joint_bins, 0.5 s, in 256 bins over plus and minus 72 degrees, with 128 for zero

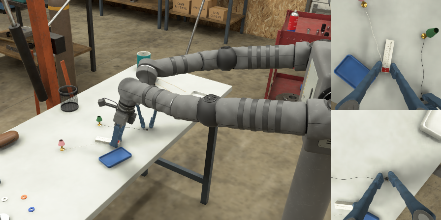R joints 80 6 -82 42 -135 106 75, 688 -79 22, 0 0 -100, -95 -30 0, 16. L joints 80 -1 -83 27 -133 83 5, 773 68 17, 27 0 -96, -2 -100 0, 25. Camera 327 1130 829, 20 -84 -50, -97 -25 3

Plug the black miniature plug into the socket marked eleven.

127 128 128 127 128 127 128 33 128 128 128 128 128 128 128 52
